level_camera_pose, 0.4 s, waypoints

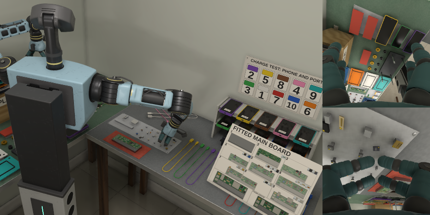R 83 1107 1407, -38 92 9, -22 0 -98, 3, tips 19 -10 109, 19 10 109, -19 10 109, -19 -10 109. L -595 804 1637, 0 100 0, 97 0 -25, 112, tips 19 66 131, 19 -66 131, -19 -66 131, -19 66 131. Base. Camera 1982, 4 53 84, 100 -7 0
R521777602462592509478500402003t500500500i500500500m500500500r500500500 L351701659500600500597500475112t500500500i500500500m500500500r500500500 B500500500

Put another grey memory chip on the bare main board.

R521782602463592509477500403003t500501500
